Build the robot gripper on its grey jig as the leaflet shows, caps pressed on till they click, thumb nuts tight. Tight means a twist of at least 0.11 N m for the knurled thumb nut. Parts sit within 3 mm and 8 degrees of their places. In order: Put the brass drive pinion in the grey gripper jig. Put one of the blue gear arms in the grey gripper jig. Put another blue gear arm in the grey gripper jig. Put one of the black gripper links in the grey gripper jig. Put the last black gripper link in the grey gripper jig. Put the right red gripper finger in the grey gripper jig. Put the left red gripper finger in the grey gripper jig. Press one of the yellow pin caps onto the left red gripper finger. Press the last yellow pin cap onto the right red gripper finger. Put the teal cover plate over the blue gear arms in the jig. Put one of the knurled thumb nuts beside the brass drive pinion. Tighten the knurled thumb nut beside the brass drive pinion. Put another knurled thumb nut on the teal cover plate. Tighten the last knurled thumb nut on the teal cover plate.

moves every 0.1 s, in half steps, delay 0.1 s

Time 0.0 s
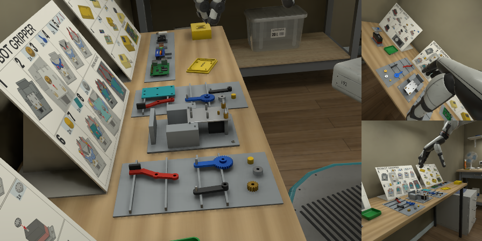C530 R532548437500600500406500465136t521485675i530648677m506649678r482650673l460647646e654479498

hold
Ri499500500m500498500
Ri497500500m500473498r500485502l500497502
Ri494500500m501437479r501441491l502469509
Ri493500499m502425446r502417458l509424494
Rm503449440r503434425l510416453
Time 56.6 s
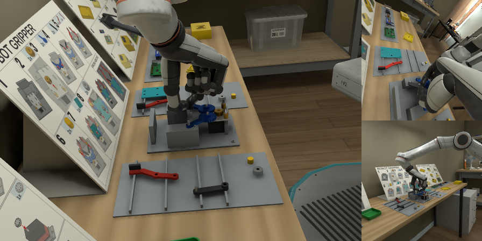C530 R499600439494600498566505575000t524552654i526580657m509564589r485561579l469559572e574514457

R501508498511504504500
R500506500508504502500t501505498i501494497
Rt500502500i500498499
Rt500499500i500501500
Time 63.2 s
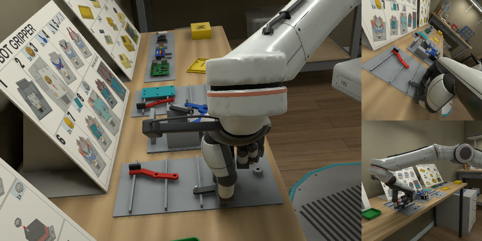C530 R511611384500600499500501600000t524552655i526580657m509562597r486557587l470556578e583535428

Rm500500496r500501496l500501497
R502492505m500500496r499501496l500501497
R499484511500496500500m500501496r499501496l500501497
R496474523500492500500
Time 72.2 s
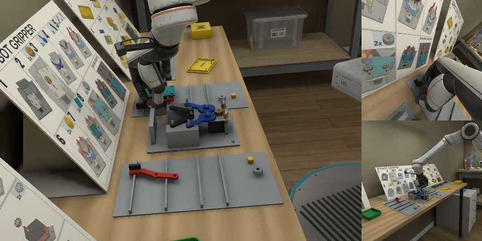C530 R475611467500600499453501588000t524554655i526580657m509562605r486557594l470556584e582500471

Rt500501498i500498498m500500499r500500499
Rt501505497i501496497m500500496r500500496l500500497
Rt501509496i501493496m500500495l501500496
Rt501508497m500500495r500500496l501501496
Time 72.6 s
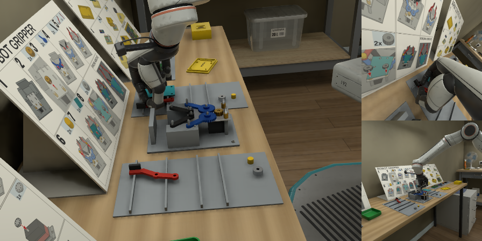C530 R475611467500600499453501588000t524553654i526579656m509562602r486557591l470556582e582500471

Rm500500495r500500496l501501496
Rm500500496r500500496
Rm500500496r500501496l500501497
Rm500500496r500501496l500501497
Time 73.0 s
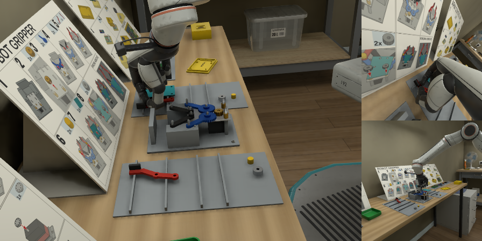C530 R475611467500600499453501588000t524553655i526579656m509562596r486557586l470557578e582500471

R502494501m500500496r500501496l500501497
R502486497m500500496r500501496l500501497
R506478490
R508470482498500499500m500502498r499502498l500501498
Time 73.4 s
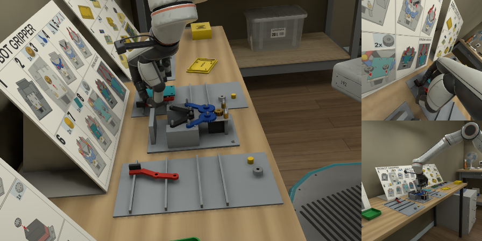C530 R475610467500600499453501588000t524553655i526579656m509562591r486558581l469559574e582500471

R513464468
R517462457496500500500
R521460445496498500500m500500499r500502499
R524460440495498497500
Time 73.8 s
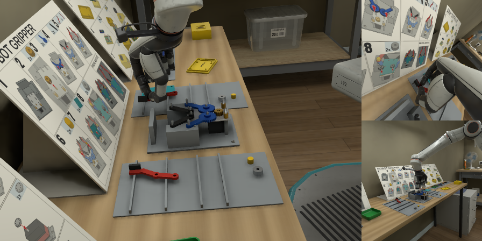C530 R479602459500600497453503588000t524553655i526579656m509564589r486560580l469559572e586498469

R524466440495498497500
R520474447
R517486457497500498500
R514496467
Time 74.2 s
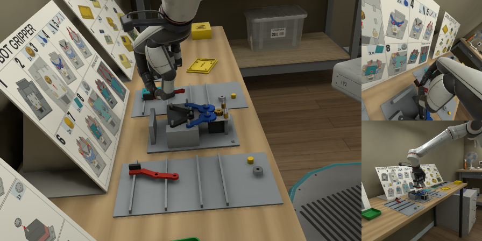C530 R483596446501600495452505588000t524553655i526579656m509564589r486561579l469559572e589496466

R510504483497498498500
R505508491
hold
R502500501
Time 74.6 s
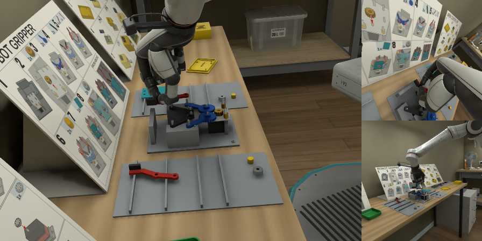C530 R485597442502600493452507587000t524553655i526579656m509564589r486561579l469559572e590496465

hold
R502498501
hold
R502502501499500497500
R503506504497500496500
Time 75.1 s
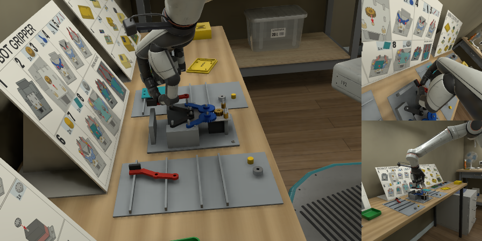C530 R485597442503600493452508587000t524553655i526579656m509564589r486561579l469559572e590496465

R501506503497500496500
R502502501
R502504501
R502506501
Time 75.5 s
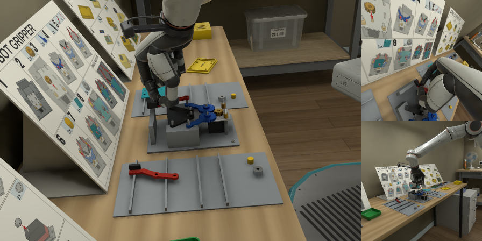C530 R485599442505600492452510587000t524553655i526579656m509564589r486561579l469559572e589497465

R501506503
R501504503
hold
R502500501
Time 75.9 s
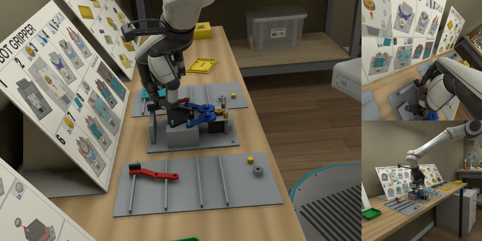C530 R485600442505600492452510587000t524553655i526579656m509564589r486561579l469559572e588497465

hold
hold
R503502502
R503504502501502503500t501507497i501495498
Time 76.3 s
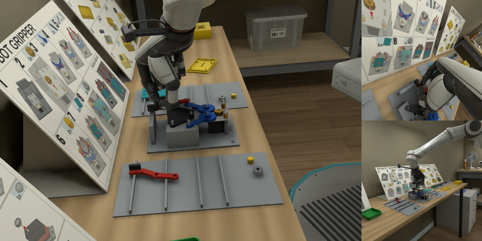C530 R485600442505600492452510587000t524553655i526579656m509564589r486561579l469559572e588497465

R501504503t500502499i500498499
R501502503t500499500i500501500
Rt500498500
Rt500497500i500502500
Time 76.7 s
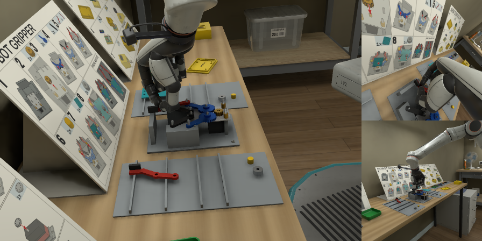C530 R485601442504600492452509587000t524553655i526580656m509564589r486561579l469559572e588497465

R502498501t500497500i499504500m500499505r500498503l501498503
Rm500499508r500499505l500498505
Ri500502500m500499508r500496507l501496506
Rm499501506r500498508l501498507
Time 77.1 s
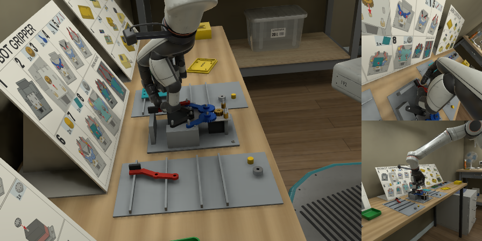C530 R485601442504600492452509587002t524550655i525584657m509562595r486559584l469557576e588497465

R502496501t500499500i500501500m499501505r500500505l501500505
R500490500500498500500m500501504r500501505l500501504
R501480498500494500500m500500503r500500503l500500503
R499474493502480501500m500500503
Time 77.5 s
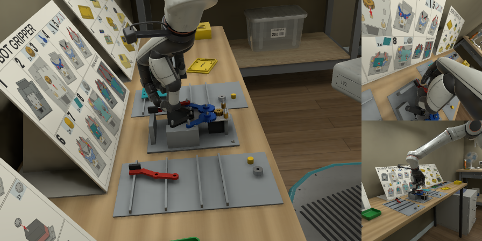C530 R485600442504600492451509587004t524549655i525585657m509563601r486558591l469556583e588497465

R500472484502466501500r500499502
R496474470501454503500m500500502
R495478460501446503500m500499502
R493484455501442503500
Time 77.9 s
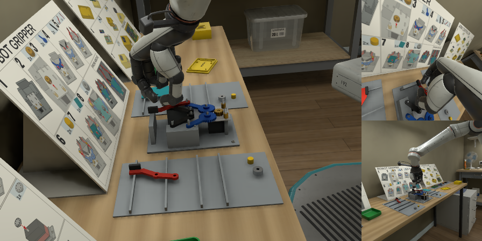C530 R484595437505600495429507570004t524549655i525585657m509563604r486557594l469556584e593494466

R491490454501442503500
R492498452499444502500
R492502452498444503500
R494506453498442503500
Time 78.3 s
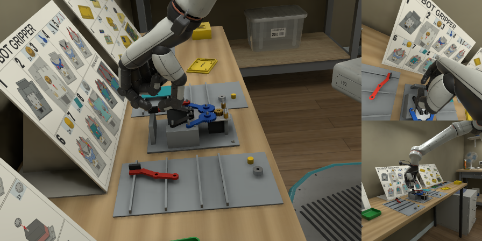C530 R483594426506600499406506533004t524549655i525585657m509562605r486557594l469556584e596491467

R494508453498442503500
R491510454496442503500
R492510457496442503500
R492510461495448504500
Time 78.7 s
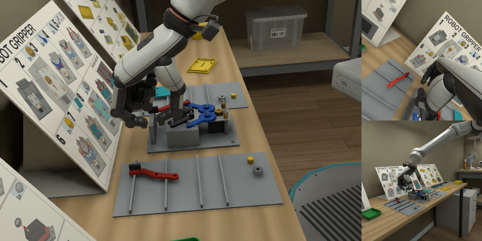C530 R481596416504600502401504489004t524549655i525585657m509562605r486557594l469556584e595492468

R494512462495452504500
R493514467495456502500
R494514469495456502500
R494516469495456502500
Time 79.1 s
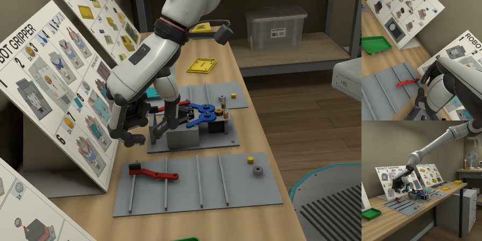C530 R479599407501600502411502454004t524549655i525585657m509562605r486557594l469556584e591494467

R495518468495454502500
R496520470496456500500
R496518477496462500500
R497516485496472500500
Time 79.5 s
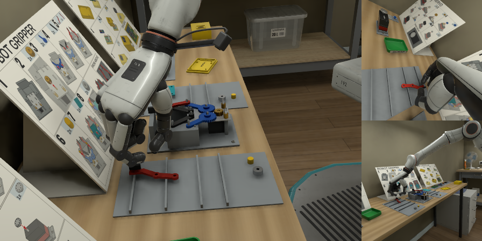C530 R478603400500600502432501427004t524549655i525585657m509562605r486557594l469556584e585500466

R500512491496482500500
R502508497496490500500
hold
R501500503498498499500
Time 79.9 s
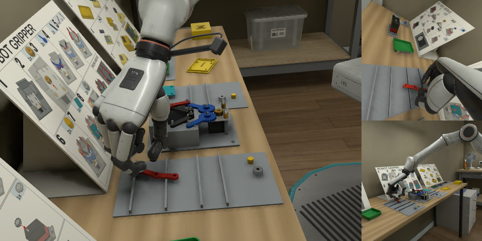C530 R478606398499600500442500418004t524549655i525585657m509562605r486557594l469556584e581503466

hold
hold
R499506502
R501516503
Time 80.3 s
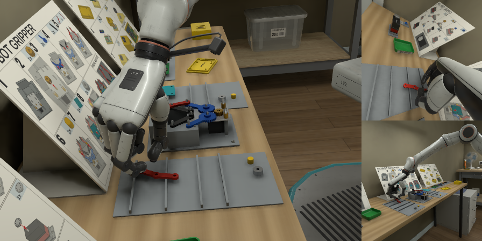C530 R478606398500600500443500418004t524549655i525585657m509562605r486557594l469556584e580504466

R501520503
R501514503
R501510503
R501508503
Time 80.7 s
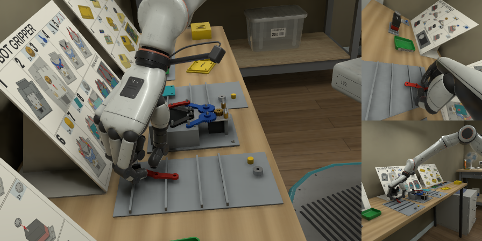C530 R477610398500600500443500418004t524549655i525585657m509562605r486557594l469556584e579505465

hold
hold
Rt500503500i500497500
Rt500505500i500495500
R502498501i500495500
